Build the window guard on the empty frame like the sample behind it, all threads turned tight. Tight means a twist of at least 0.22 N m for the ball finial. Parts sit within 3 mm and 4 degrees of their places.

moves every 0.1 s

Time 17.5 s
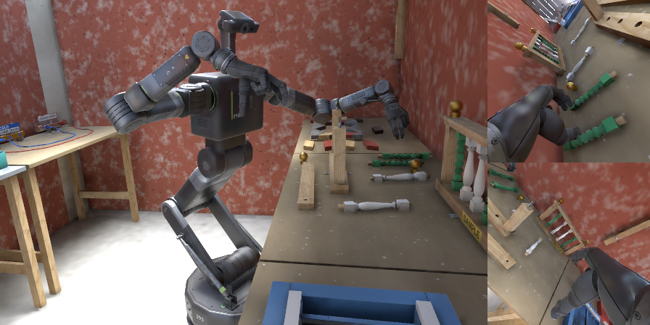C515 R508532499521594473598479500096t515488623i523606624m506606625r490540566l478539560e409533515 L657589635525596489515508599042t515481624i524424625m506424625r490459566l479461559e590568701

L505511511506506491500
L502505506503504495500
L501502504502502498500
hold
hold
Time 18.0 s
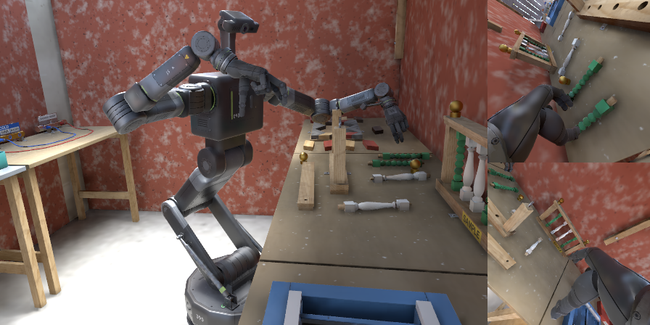C515 R508532499521594473598479500096t515488623i523606624m506606625r490540566l478539560e409533515 L659593639533594493522500598042t515481624i524424625m506424625r490459566l479461559e589568702

hold
L501508500500500499500
L504518500
L505526500
L506527500
L505526500
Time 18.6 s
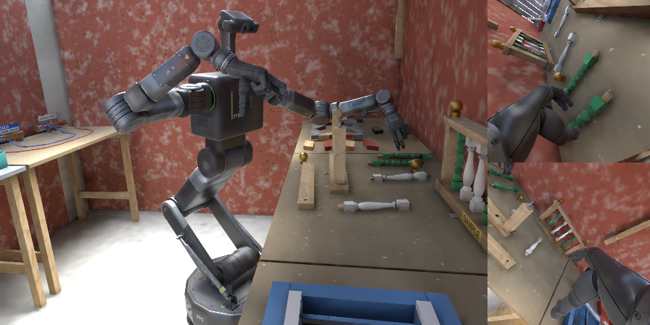C515 R508532499521594473598479500096t515488623i523606624m506606625r490540566l478539560e409533515 L661602639534594493522500598042t515481624i524424625m506424625r490459566l479461559e588571701

L504522500
L503518499
L502515499
L501510499
hold
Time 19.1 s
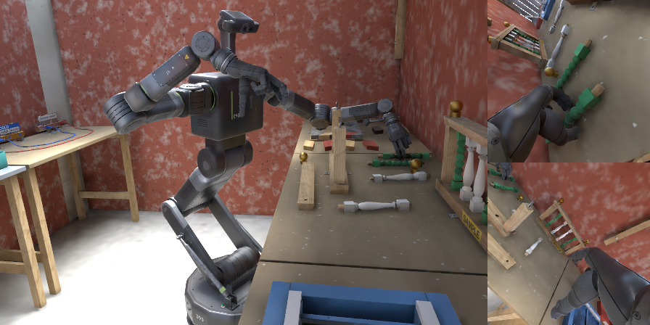C515 R508532499521594473598479500096t515488623i523606624m506606625r490540566l478539560e409533515 L663612638534594493522500598042t515481624i524424625m506424625r490459566l479461559e587574698

hold
hold
Lt500495500i500505500m500506500
Lt500489500i500510500m500511500
Lt500489500i500511500m501512500
Lt500491500i500510500m501505500
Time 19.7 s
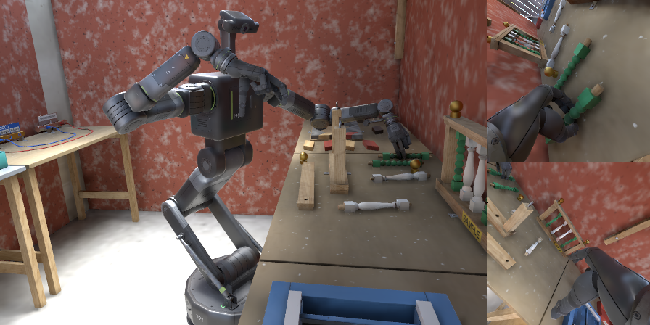C515 R508532499521594473598479500096t515488623i523606624m506606625r490540566l478539560e409533515 L663612638534594493522500598027t515474624i524431625m506432626r490459566l479461559e587574698

Lt500498500i500505500m500505500
Lt500495498i500502499m499505498
Lt502477491i498510496m499513494r500500498l500500498
Lt505462482i497517493m499518490r500500497
L499494500t505460479i497519492m499520489l500500497
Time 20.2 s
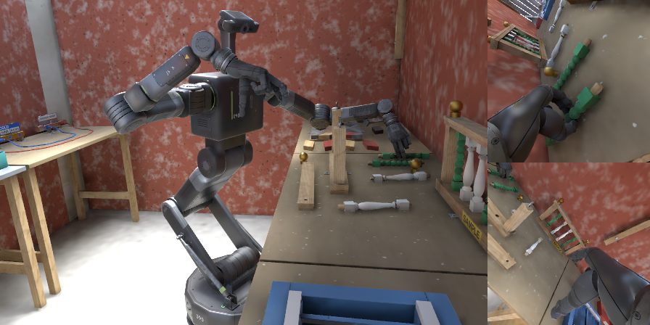C515 R508532499521594473598479500096t515488623i523606624m506606625r490540566l478539560e409533515 L663612638534594493522500598016t516469623i523437625m506438625r490460564l479461558e587574698

L497485501t505459478i497521491m499521489r500500497
L496476501t503466484i498518493m500518491r500500497l501499498
L494471501499500500500t502473489i499515495m501515494r500500497l501499498
L494472501t502474489i499514495r500500497l500499498
L495474501t502472489l500500498
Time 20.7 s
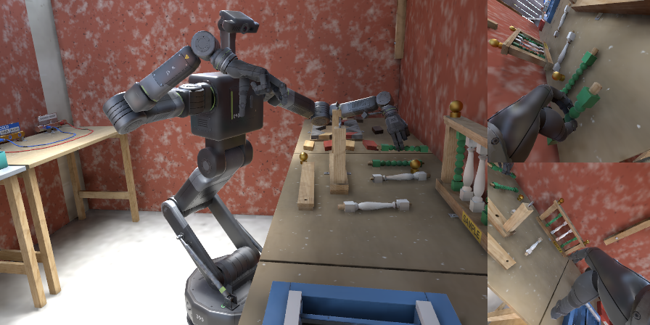C515 R508532499521594473598479500096t515488623i523606624m506606625r490540566l478539560e409533515 L661601639534594492522500598016t516469623i524437625m507437625r491460560l479460554e588571701

L497482501r500499497l500500498
L499490501t502473489l500499498
Lt502475491i498513496m499514494r499499498
L499499500t501476491i498512496r499499499l500499499
Lt501477491m499513494
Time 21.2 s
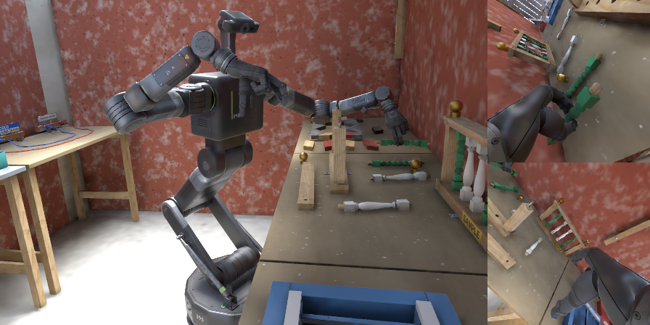C515 R508532499521594473598479500096t515488623i523606624m506606625r490540566l478539560e409533515 L661597639534594492522500598017t516469624i524438625m507437625r490458556l478459551e588569702

L498500499t501478492i498510497r500498499
L492502494
L486505489t501476491i498511496
L483507487
L485506489
